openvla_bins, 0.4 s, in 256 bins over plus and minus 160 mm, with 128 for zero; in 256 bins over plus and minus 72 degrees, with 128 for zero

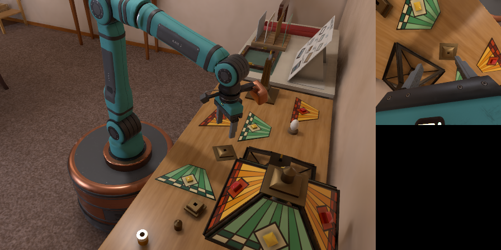R 134 8 1012, -1 78 62, -41 -57 71, 78. Base. Camera 809, 1 -78 -62

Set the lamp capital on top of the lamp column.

96 190 93 129 115 118 181 128 128 128
